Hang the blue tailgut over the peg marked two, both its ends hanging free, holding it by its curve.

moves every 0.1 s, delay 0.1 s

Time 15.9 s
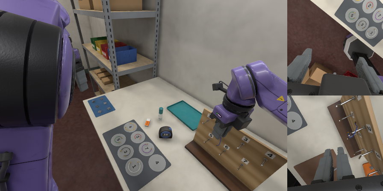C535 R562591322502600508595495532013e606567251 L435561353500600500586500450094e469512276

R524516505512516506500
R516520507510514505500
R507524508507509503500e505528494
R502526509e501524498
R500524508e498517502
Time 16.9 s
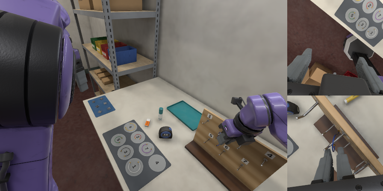C535 R573607327498596528600500506013e612587244 L435561353500600500586500450094e469512276

hold
R499500500500500500493
hold
R500500500
hold
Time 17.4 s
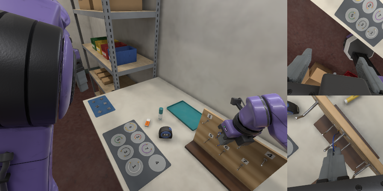C535 R573607327498596528600500506002e612587244 L435561353500600500586500450094e469512276

R501500500500497500500
R502500500500492500500
R503500500500486500500
R504500500500482500500
R504500500500479500500
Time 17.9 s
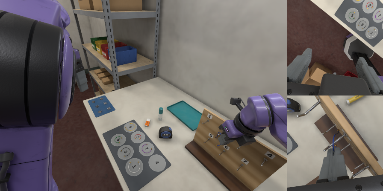C535 R574608327496596527599500513002e613587243 L435561353500600500586500450094e470512276

R504499500500477500500
R503499500500478500500
R503499501500481500500
R503500501500486500500
R502500500500490500500
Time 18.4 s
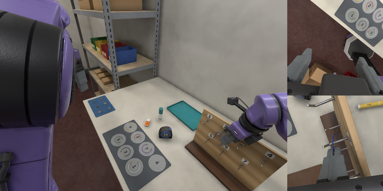C535 R575607327488596525590500543002e614585242 L435561353500600500586500450094e469512276

R502500500500494500500
hold
R500500500
hold
hold
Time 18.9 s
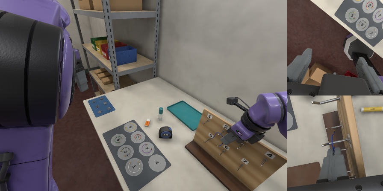C535 R576607327486596523586500552002e614585242 L435561353500600500586500450094e469512276

R500500500500500500511
hold
hold
hold
R501497498
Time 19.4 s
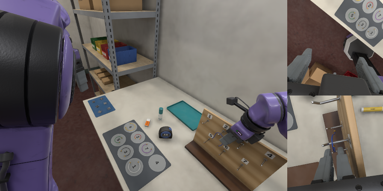C535 R576607327486596523586500552013e614585242 L435561353500600500586500450094e469512276

R502492496
R502486492
R502479487
R493475479500500500513
R478473470e506492493
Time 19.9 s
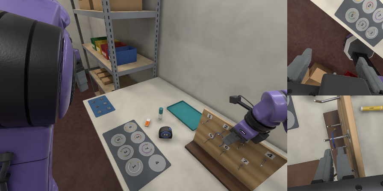C535 R576604325486596523586500552013e615583241 L435561353500600500586500450094e469512276

R464473462500500500540e503494496
R456473458500500500534
R458475460
R465480466
R477487477
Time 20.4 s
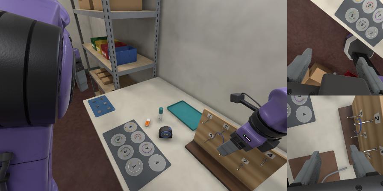C535 R563592310486596524586500552060e616579238 L435561353500600500586500450094e469512276

R488494488
R495498495
hold
hold
hold
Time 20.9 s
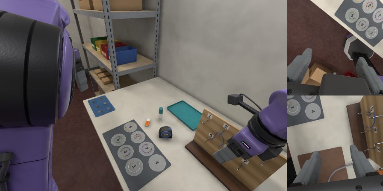C535 R557589304486596524586500552060e616577239 L435561353500600500586500450094e469512276

hold
hold
hold
hold
hold
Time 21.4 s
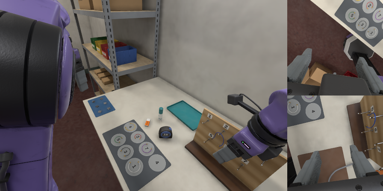C535 R557589304486596524586500552060e616577239 L435561353500600500586500450094e469512276

hold
hold
hold
hold
hold
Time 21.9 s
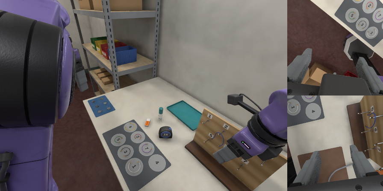C535 R557589304486596524586500552060e616577239 L435561353500600500586500450094e469512276

done
